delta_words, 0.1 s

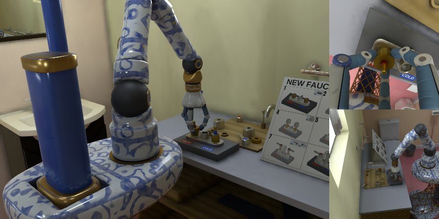R 85 467 1225, -1 100 0, 64 0 -77, 31, tips 0 -23 145, 21 10 146, -20 14 146. Base. Camera 539, -2 30 95, 100 7 0

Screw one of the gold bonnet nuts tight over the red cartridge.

R right 0 tipaway 0 close 15t500519491i470494484m521477485 B500500500
